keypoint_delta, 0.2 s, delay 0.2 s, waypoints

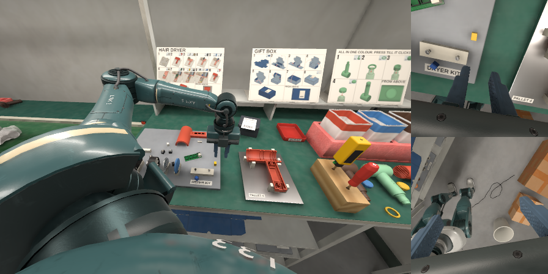R 394 147 -139, 0 100 0, 68 0 -73, 110. L 61 395 381, 0 100 0, 100 0 -9, 28. Base. Head 47 39. Camera 521, 0 63 78, 100 0 0

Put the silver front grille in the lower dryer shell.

R500500500500500500500500500 L395500506492500498504500498 B500500499
